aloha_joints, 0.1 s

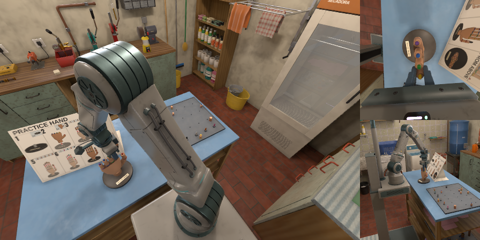R joints -28 25 2 119 -2 37 -75, 439 207 163, 1 -1 -100, 96 27 0, 17. Torso joints 606. Base. Camera -9 110 776, 58 -35 -74, -51 -86 0
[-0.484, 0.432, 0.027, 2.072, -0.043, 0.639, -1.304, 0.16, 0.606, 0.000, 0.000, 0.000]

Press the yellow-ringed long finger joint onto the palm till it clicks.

[-0.485, 0.454, 0.027, 2.074, -0.046, 0.614, -1.301, 0.00, 0.605, 0.000, 0.000, 0.000]
